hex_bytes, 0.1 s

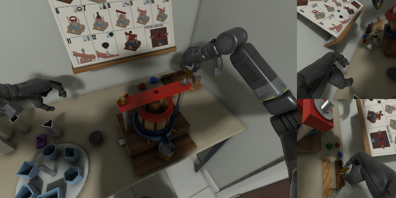R 189 385 528, 16 91 38, -93 2 35, 7, tips 15 31 124, 16 63 126, 7 44 65, -10 43 58, -22 41 52. L -332 397 345, 10 97 24, -36 26 -90, 44, tips 15 -17 125, 23 -77 126, 6 -76 125, -10 -41 66, -21 -39 60. Base. Head -13 43. Camera 578, 1 74 67, 100 -2 0

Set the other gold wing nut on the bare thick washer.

8828216DF7F78067D7FFF8008008008008008008018047EE8008008008008008008008008008008008008A0800800800800800800800800800800800800800800800800800800800800
